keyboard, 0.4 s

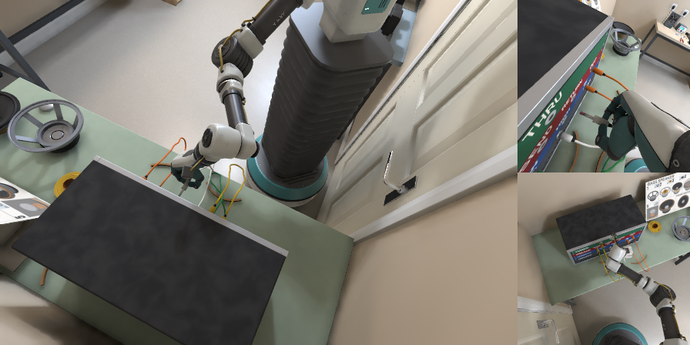R -123 688 306, 3 95 -30, -88 17 45, 1, tips 18 35 106, 19 56 108, 7 45 62, -10 43 56, -22 42 51. Base. Camera 1632, 11 88 46, 99 -12 0

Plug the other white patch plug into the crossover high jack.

> d11 f26 s13 k2 e6 l3 x1
